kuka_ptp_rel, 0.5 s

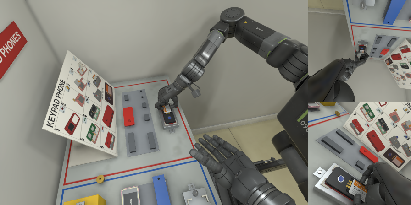R joints 109 68 -122 120 -127 48 -120, 463 -282 888, 0 0 -100, 99 14 0, 15, tips 17 25 107, 17 67 108, 7 44 74, -10 40 66, -22 39 60. L joints 135 52 -131 131 20 0 -56, 431 32 1125, 69 -70 17, 33 52 79, 96, tips 15 25 116, 21 -117 117, 4 -119 118, -13 -119 114, -27 -113 96. Torso joints 273. Base. Camera 526 195 1470, -1 -67 -74, -100 4 -3

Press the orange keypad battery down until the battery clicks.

R: PTP_REL {A1 -0.12, A2 0.15, A3 -0.09, A4 -0.50, A5 0.46, A6 -0.70, A7 -1.07}
R: GRIP(9.3)
R: SET_thumb({thumb_x 0.0, thumb_y -2.3, thumb_z -0.5})
R: SET_index({index_x 0.0, index_y -0.1, index_z -0.4})
R: SET_middle({middle_x -1.0, middle_y 0.0, middle_z -0.1})
R: SET_ring({ring_x 0.1, ring_y -0.1, ring_z 1.1})
R: SET_little({little_x 0.8, little_y -0.1, little_z 0.0})
